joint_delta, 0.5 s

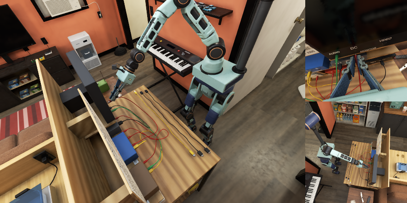R joints 48 34 35 104 -12 1 -13, 691 -178 279, 75 -1 -66, -2 -100 0, 10. Torso joints 429. Base. Camera 800 487 889, -32 -58 -74, -80 59 -11

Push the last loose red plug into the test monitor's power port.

R472511479467502518503490
